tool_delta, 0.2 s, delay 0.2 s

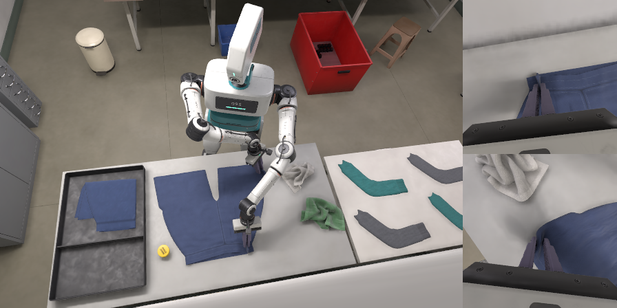R 253 1412 623, 28 94 -20, -59 0 -81, 20. L 168 1411 218, 7 88 -48, -99 0 -15, 6. Base. Camera 1429, 6 89 45, 100 -7 0

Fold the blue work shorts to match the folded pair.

R498503504499500500495 L496502506499499500501 B500500500
